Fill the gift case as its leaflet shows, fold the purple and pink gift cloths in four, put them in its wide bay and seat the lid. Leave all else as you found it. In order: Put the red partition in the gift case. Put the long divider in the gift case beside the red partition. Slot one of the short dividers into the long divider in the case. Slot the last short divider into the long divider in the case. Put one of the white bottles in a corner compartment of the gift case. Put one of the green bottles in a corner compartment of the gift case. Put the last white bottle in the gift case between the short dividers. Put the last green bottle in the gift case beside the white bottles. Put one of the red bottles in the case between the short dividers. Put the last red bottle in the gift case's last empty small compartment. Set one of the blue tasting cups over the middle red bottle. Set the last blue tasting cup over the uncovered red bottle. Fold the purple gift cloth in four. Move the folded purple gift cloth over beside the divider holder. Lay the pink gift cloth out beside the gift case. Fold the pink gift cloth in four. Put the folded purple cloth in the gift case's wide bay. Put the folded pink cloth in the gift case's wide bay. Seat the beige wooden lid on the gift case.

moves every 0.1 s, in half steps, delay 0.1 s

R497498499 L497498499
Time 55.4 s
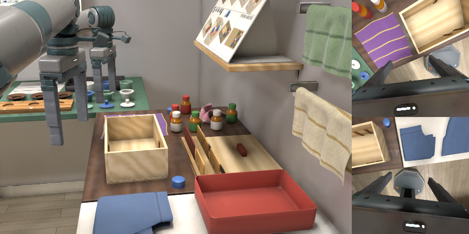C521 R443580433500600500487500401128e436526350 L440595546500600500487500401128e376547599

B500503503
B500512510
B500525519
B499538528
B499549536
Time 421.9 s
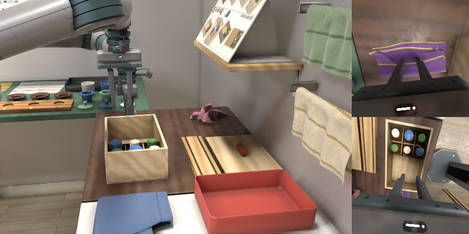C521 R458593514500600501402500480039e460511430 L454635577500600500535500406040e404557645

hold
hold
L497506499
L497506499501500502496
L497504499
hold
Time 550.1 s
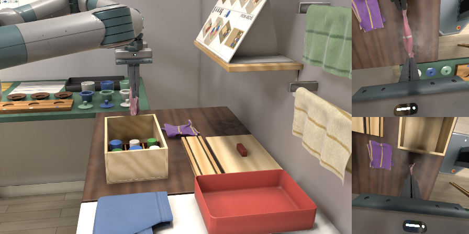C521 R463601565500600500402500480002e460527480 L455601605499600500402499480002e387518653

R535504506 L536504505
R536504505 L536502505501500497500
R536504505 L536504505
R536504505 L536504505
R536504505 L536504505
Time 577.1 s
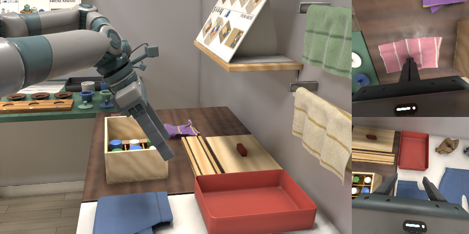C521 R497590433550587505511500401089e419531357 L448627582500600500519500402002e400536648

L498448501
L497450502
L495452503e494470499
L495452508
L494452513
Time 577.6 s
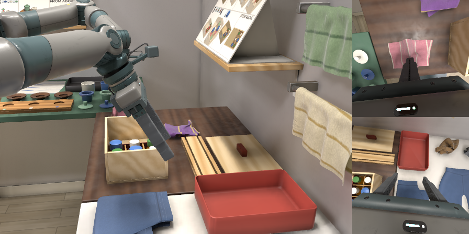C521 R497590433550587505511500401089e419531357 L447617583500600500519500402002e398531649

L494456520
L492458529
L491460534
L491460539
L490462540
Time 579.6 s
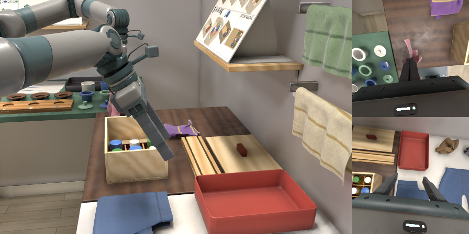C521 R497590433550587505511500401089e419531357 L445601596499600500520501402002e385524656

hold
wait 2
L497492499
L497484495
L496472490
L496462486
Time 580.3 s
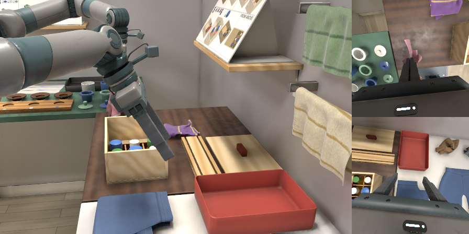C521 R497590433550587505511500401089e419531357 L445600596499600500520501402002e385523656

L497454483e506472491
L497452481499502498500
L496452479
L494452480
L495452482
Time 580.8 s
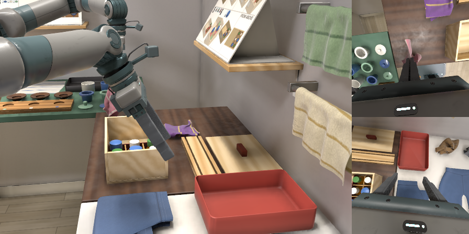C521 R497590433550587505511500401089e419531357 L444591592500600500520500402002e386519654

L495452482
L495452482
L495452482
L495452482
L495452482
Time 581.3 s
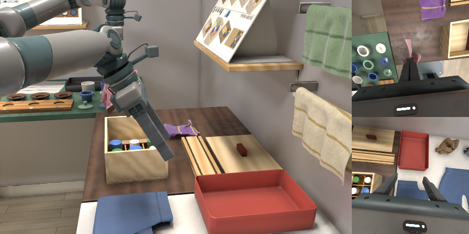C521 R497590433550587505511500401089e419531357 L444582589500600500520500402002e387514653

L497460483
L495468489
hold
hold
L497496499
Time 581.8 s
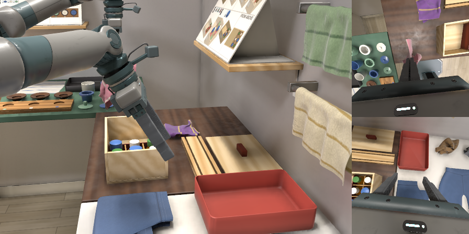C521 R497590433550587505511500401089e419531357 L443575586500600500519500402002e388510651

hold
hold
hold
hold
hold
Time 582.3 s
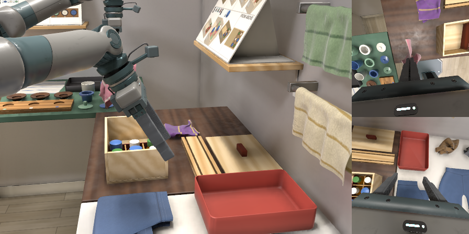C521 R497590433550587505511500401089e419531357 L443575586500600500519500402002e388510651

hold
hold
hold
hold
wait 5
L507494503502500492500e494490499
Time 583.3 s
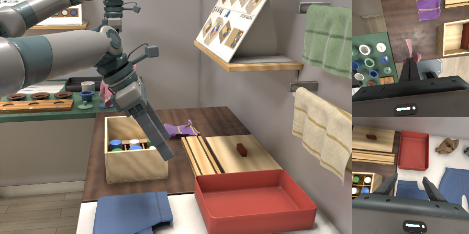C521 R497590433550587505511500401089e419531357 L443575586500600500519500402002e388510651

L514492508502500485500
L526486512506500475500
L534482516506500468500
L542478518509500461500
L544476522509500459500
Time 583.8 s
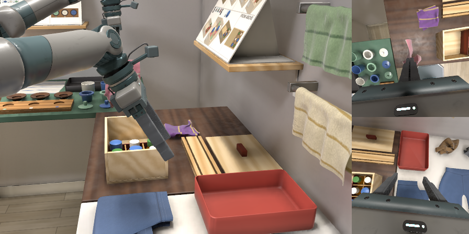C521 R497590433550587505511500401089e419531357 L448573588513599503519500402002e385509651

L546476521508500457500
L546476521508500457500
L546474521508500457500
L544474522508500457500
L543472520508500457500
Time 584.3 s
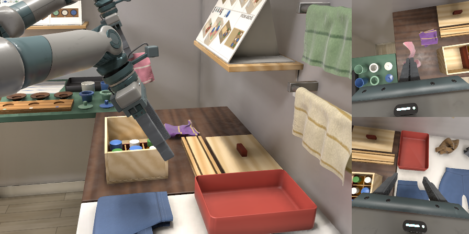C521 R497590433550587505511500401089e419531357 L457569592541591508520500402002e380510654

L543474520508500460500
L543472520509500459500e484514512
L543472520509500459500e484516512
L542470521508500457500e484520512
L542470518508500457500
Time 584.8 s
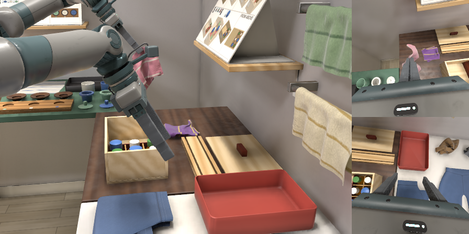C521 R497590433550587505511500401089e419531357 L467564596564575513520500402002e376513657

L541470519508500457500
L541470519508500457500
L541468519509500459500
L541468519509500459500
L538468519509500459500
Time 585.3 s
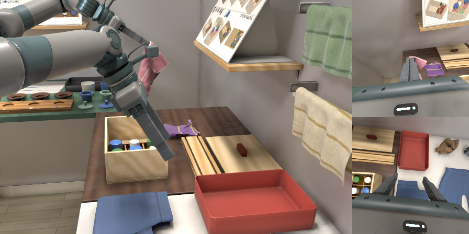C521 R497590433550587505511500401089e419531357 L475558599583553517520500402002e374518660

L538468519508500457500
L538466519508500457500e499538510
L537468517507502458500e500538507
L530470514508502464500
L522476512505500471500
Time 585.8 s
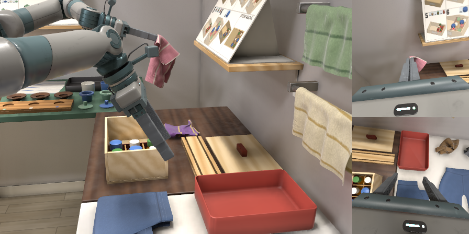C521 R497590433550587505511500401089e419531357 L483552603594527519520500402002e374526661

L511484507504500481500
hold
hold
L498498501
hold
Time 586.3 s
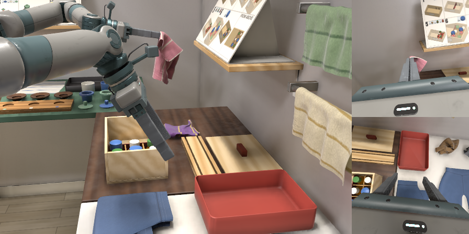C521 R497590433550587505511500401089e419531357 L486550604597517519520500402002e374529662

hold
hold
hold
hold
hold
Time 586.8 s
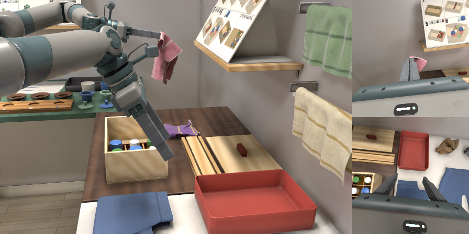C521 R497590433550587505511500401089e419531357 L486550604597517519520500402002e374530662

hold
hold
hold
hold
hold
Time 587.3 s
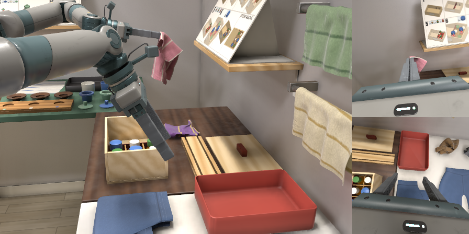C521 R497590433550587505511500401089e419531357 L486550604597517519520500402002e374530662

hold
hold
hold
hold
R497498507
R494496513500498500500 L497496499
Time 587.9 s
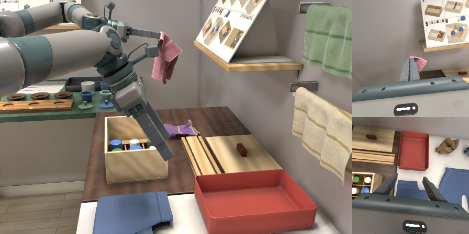C521 R497590433550587505511500401089e419531357 L486550604597517519520500402002e374530662

R490496530
R487494544502496499503 L499496498500498500500
R483492563501496497500 L499496498
R478490578501496497500 L498496497
R473488593501494497500 L498494497500498500500
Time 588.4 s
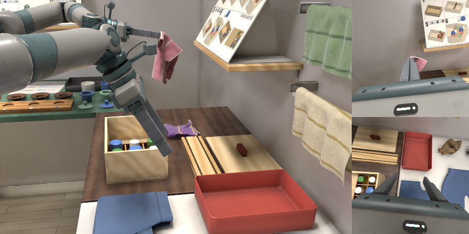C521 R496590439550586506512500401092e422530360 L486550604597517520520500402002e375529662

R472488602501494497500e564472561 L498492497
R469488609501492497500e568468571 L500492496500496500500
R472486612501492497500e570466577 L498492494
R469486612501492497500e569470584 L500490493500496500500
R469486612501494497500e569472591 L498490494500496500500
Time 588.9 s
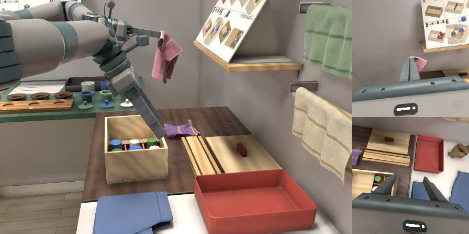C521 R491587459551585508516500401092e435524371 L486549603596517521522500402002e377528661

R469488612501494497500e567472595 L499488491500496500500
R470488614501492497503e564474597 L499488491500494500500
R470488614502492496500e558476600 L499488491500494500500
R470486614503492493500 L499488491500494500500
R471486611505492490500 L499488491500494500500
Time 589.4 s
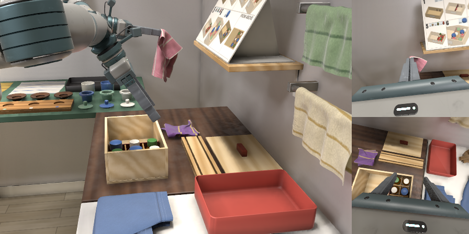C521 R486585481553584511521500402095e448518390 L486547602595517524525500403002e381526659

R472486612505492485500 L500488488
R473484611508492479500 L501488490500494500500
R474484613509490473500 L501488490500494500500
R474484613512490466500e537500619 L499488491500494500500
R473484614513490464500 L500486488500494500500
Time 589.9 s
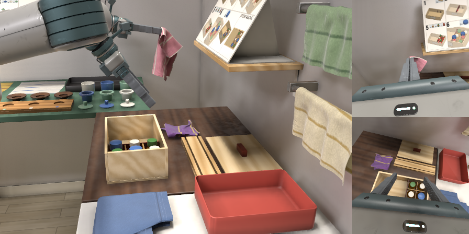C521 R481583504561578516526500403095e457516411 L487545600594517528528500404002e385525656

R473482614513490461500 L498486489
R472482612515490460500 L500486488500494500500
R473482611515490460500 L501488490
R474482609514490463500 L500488488500494500500
R478482604513490464500 L500488488500494500500
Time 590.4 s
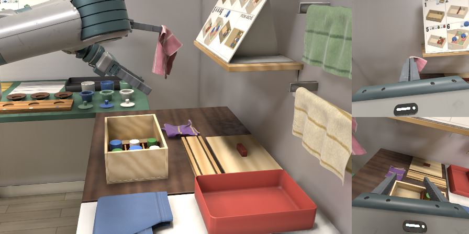C521 R476580527577558527532501405095e463517437 L487543599593518531532500405002e389523654

R479482598512492466500e493500625 L500488488500494500500e521484484
R482486592511494469500e480474626 L500488488500494500500
R486486587512494471500e465450628 L500488488
R490488582512496474500e461448622 L500486488500494500500
R492488578510496475500e457454615 L500486488
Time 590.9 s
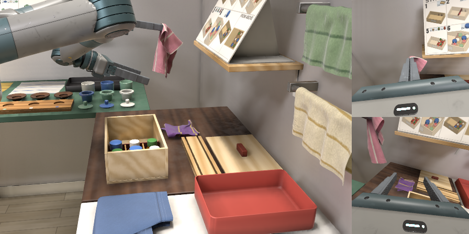C521 R473577547586537535537500407095e462516463 L488541597592518535535500406002e392520651

R496488576509496477500e454462607 L500486488500494500500
R495490574509496477500e454472603 L500488488
R495488574509498477500e458490595 L500488488500496500500
R495488574509498477500 L499490491500496500500
R495490574509498477500 L499492491500496500500
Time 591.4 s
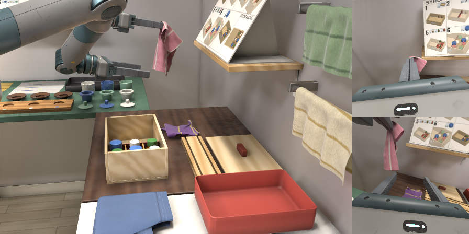C521 R472575562590520539539500408095e453509485 L488539595591518538538500408002e396518648

R495490574511496479500 L500492493500496500500
R494490570509496480500 L499494491
R495490563509498480500 L498494494
R494492554508498483500 L498494494502498499500
R494494544506498487500
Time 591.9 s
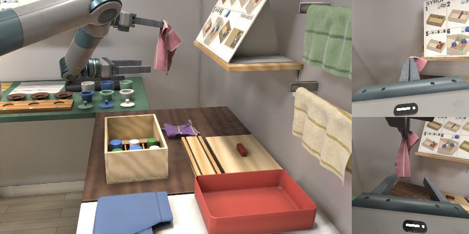C521 R472574577591504541541500409095e447513500 L488538594590518539540500408002e398517646

R496494531504498491500 L498494494
R497494518503498493500 L498496494500498500500
R496496509
L498496497
hold
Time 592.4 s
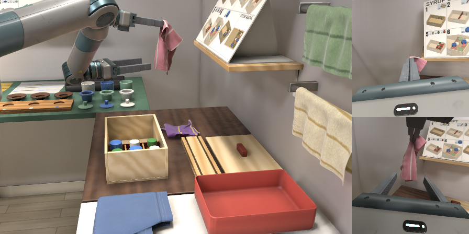C521 R471573584591497541541500409095e444516506 L488538594590518540541500409002e399516645

hold
hold
hold
hold
R498498494 L498498494
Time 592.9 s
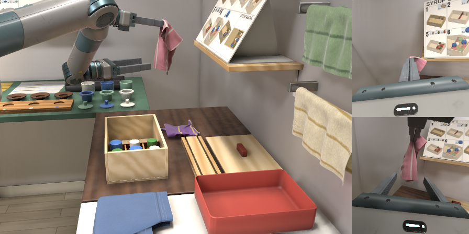C521 R471573584591496542542500409095e444516506 L488538594590518541541500409002e399516645

hold
hold
L498496494
hold
L498496497
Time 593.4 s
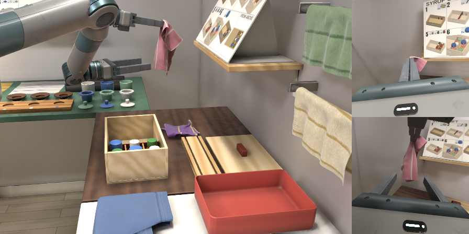C521 R471573584591496542542500409095e444516506 L488538593590518541541500409002e399516645

hold
hold
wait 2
R507496500
R517496504
R528496506
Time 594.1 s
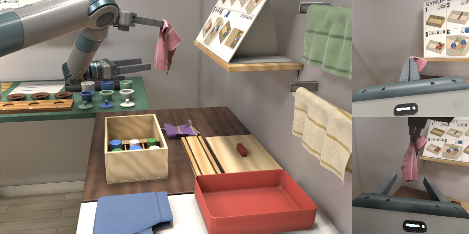C521 R471573584591496542542500409095e444516505 L488537593590518541541500409002e399516645

R534496509
R538498512
R541498512
R542498514e501498497
R541496512e501496497
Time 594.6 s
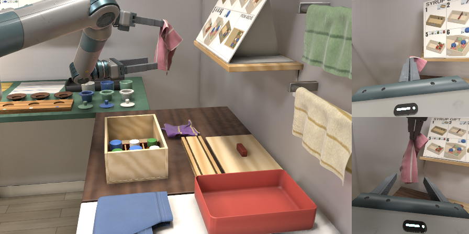C521 R478573586591496542542500409095e445516504 L488537593590518541541500409002e399516645

R535496511e498496501
R527496509
R518496505
hold
hold
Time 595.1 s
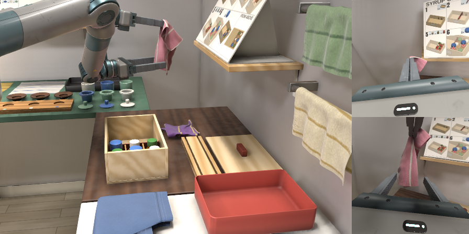C521 R485573589591496542542500409095e445515504 L488537593590518541541500409002e399516645

R501498497500500500490
hold
hold
hold
R498498497500500500488
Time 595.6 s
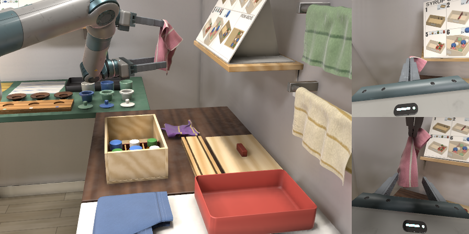C521 R486573589591496542542500409085e445515504 L488537593590518541541500409002e399516645

hold
R496498498500500500489
hold
hold
hold
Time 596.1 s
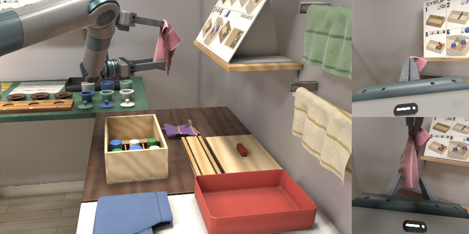C521 R486573589591497542542500409062e445515504 L488537593590518541541500409002e399516645

R499496498500500500490
hold
hold
hold
R498498497502500499490
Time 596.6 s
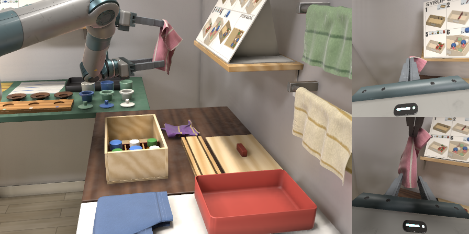C521 R486573589591497542542500409052e445515504 L488537593590518541541500409002e399516645

hold
hold
R498498497500500500500
hold
R498498497500500500493
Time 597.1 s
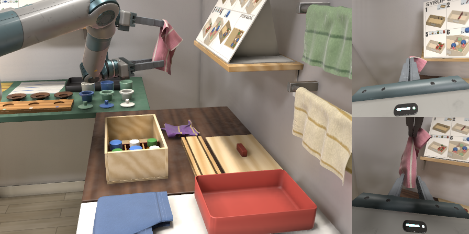C521 R486573589591496542542500409042e445515504 L488537593590518541541500409002e399516645

hold
hold
hold
R499496498
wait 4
R498498497500500500492
hold
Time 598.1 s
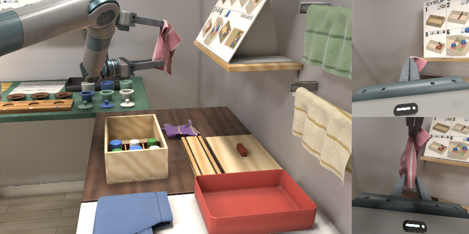C521 R486573589591496542542500409035e445515504 L488537593590518541541500409002e399516645

hold
hold
R499498498500500500493
hold
R499498498500500500493
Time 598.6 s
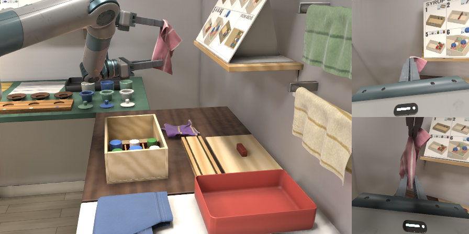C521 R486573589591496542542500409020e445515504 L488537593590518541541500409002e399516645

hold
R498498497500500500495
hold
R498496497500500500495
R498496497500500500495
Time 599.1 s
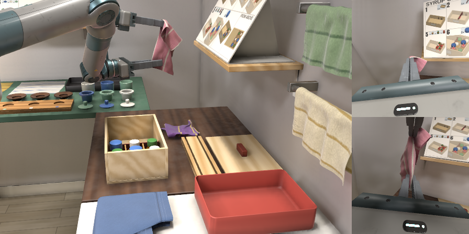C521 R486573589591497542542500409010e445515504 L488537593590518541541500409002e399516645

hold
hold
hold
hold
hold
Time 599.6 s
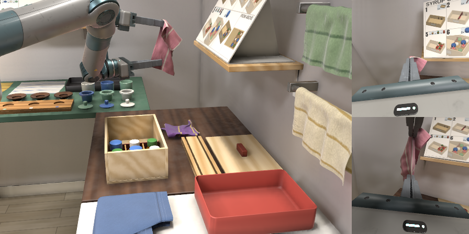C521 R486573589591497542542500409002e445515504 L488537593590518541541500409002e399516645

hold
hold
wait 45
R494500494497498502500 L498500497497498502500
R492500491494496506500 L496502498493496504500
R489500486491494508500 L495504496491494508500
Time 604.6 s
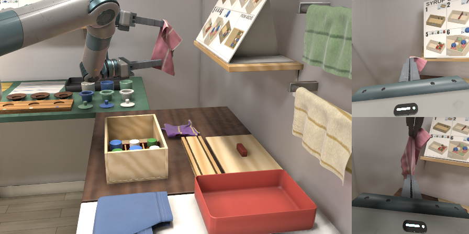C521 R485573589591497542542499409002e445515504 L488538593589519541542499409002e399516645

R488502484489492509500 L495504496489492509500
R486502481488492510500 L496506498488490510500
R486502481486492511500 L494506499486490511500
R484502479484490512500 L494508499484490512500
R483502480484490512500 L494508499484488512500
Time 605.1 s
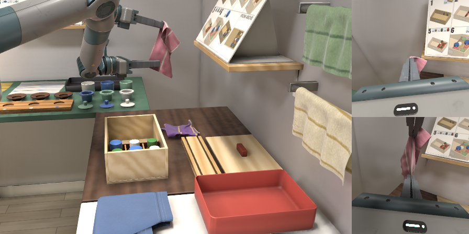C521 R483574586588507546547495412002e446509499 L488539593586528544547495412002e401515643

R482500478482488513500 L493508497482488513500
R481502477484488515500 L495510496482488513500
R482500476481488514500 L493512497481488514500e508492490
R481502474482488516500 L493514497482486516500
R483502473479486516500 L492514498479486516500
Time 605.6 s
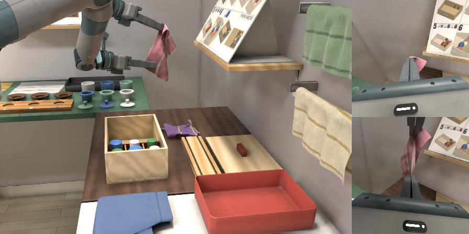C521 R480574582583521552554490417002e447501492 L487542593579541546554489417002e403514641

R481504474478486518500 L493516497480486517500
R483504473478486518500 L493518497477486517500
R481504474477486519500 L493522497478486518500e506492491
R485504472477484519500 L493524497476484518500e501480490
R485506472477484519500 L492524498476484518500e500484493
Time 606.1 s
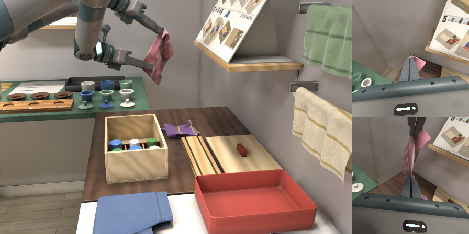C521 R477576577574539554563485424002e446492482 L486546593568557546564485424002e405513639

R485508472477484519500 L492528498476484518500e503494493
R485510472475484520500 L493530497477484519500
R486512474474484519500 L494534499477484519500
R487512472475484520500 L493536497475484520500
R489514471475484520500 L492538498474484519500
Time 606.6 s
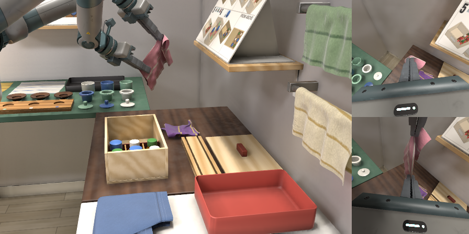C521 R474578572562557554573482434002e443483474 L485552594555572542574482435002e405512638

R490516473475484520500 L492542498474484519500
R491516475475484520500e468460499 L492546498476484518500
R491518478475484520500e473468503 L493546497477484519500
R492520476475484520500e480478506 L493550497477484519500
R493522478477484519500e487488506 L493550497477484519500
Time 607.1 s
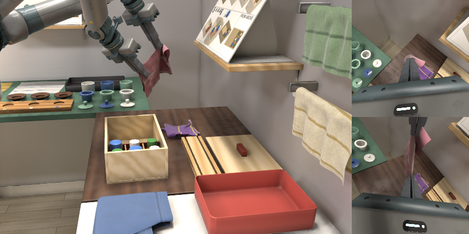C521 R472582567547573549582483446002e438475472 L484561594540585534583483447002e407516638

R496524479477484519500e500502504 L493552497476484518500
R495524482477484519500e518520495 L493552500476484518500
R498524482477484517500e535534488 L493552500477486517500
R497526483477486517500 L494554499477486517500
R497528483477486517500 L493554497479486516500
